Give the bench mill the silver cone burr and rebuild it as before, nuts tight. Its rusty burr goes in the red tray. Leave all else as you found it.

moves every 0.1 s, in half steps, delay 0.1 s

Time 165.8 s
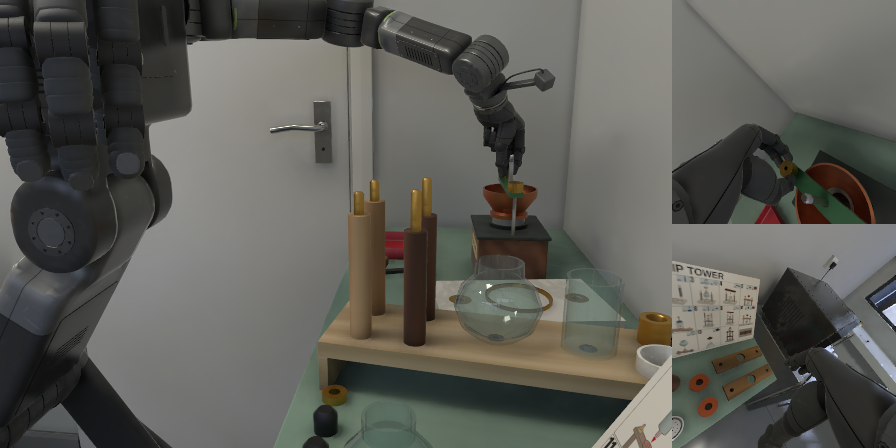C515 R472509320500600501537501407096t515488623i521606624m504606625r487607622l472604602e391483320 L578549516500600505457505410015t514468624i524438625m505438625r490457556l478458551e508480538

L499498503501396502500
L499498503501408502500
L498498501499432503500t502490497i499505498m500504498
L496498502499460503500t501500500i500500501m500501500
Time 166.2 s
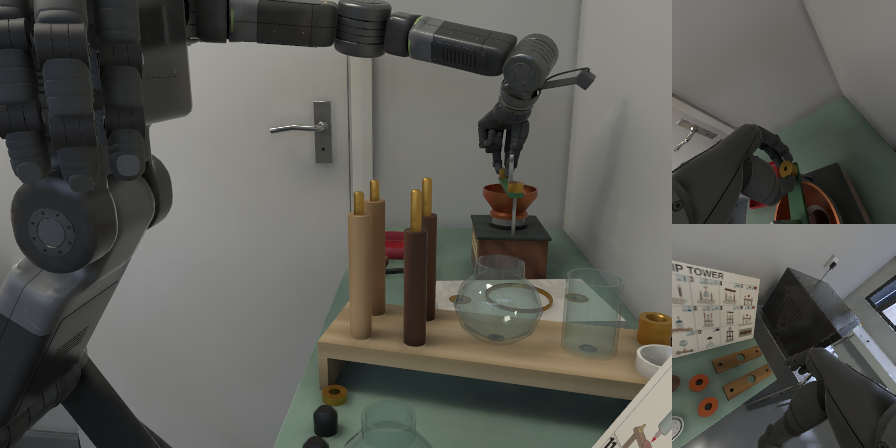C515 R472509319500600501537501407096t515488623i521606624m504606625r487607622l472604602e391484320 L579549516497600505515505401016t514468624i524438625m505438625r490457556l478458551e512486517

L496500502498482501500t500501500i500499500m500499500
Lt500502500i500499500m500499500
L496500502t500502500i500498500m500498500
Lt500503500i500497500m500497500
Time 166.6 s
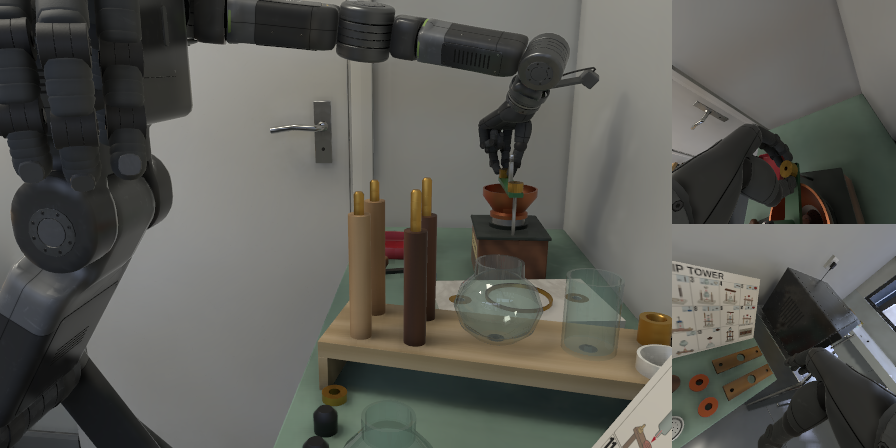C515 R472509320500600501537501407096t515488623i521606624m504606625r487607622l472604602e391483320 L579549516496600504523504403020t514471624i524436625m505436625r490457556l478458551e513487513

Lt501505500i500494500m500495500r500500503l501502502
Lm501496500r500501504l500501503
Li500497500m501497500r500502507l501502506
L499498503500514500500l500500504
